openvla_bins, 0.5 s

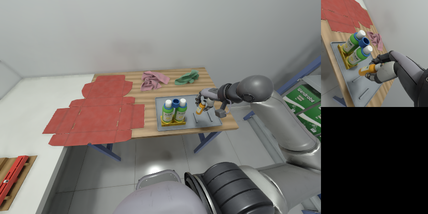R 177 -4 458, 0 59 81, -49 -70 52, 18, tips 13 22 104, 20 53 105, 6 53 105, -8 35 48. Base. Camera 573, 0 -59 -81

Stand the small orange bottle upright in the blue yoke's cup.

67 93 119 128 130 131 11 128 128 128 128 128 128 128 128 128 127 129 127 128 128 128
